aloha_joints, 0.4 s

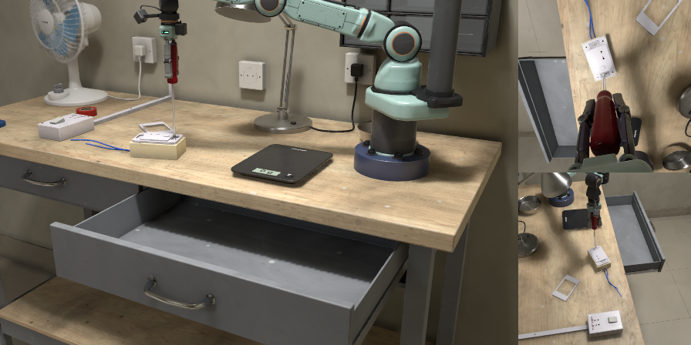R joints 22 67 -3 21 69 93 119, 458 -241 365, 1 0 -100, -51 -86 0, 27. Camera 658 1141 617, -27 -90 -35, -96 29 0
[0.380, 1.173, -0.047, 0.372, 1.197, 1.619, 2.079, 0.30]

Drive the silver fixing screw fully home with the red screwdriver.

[0.386, 1.180, -0.011, 0.384, 1.205, 1.583, 1.944, 0.00]
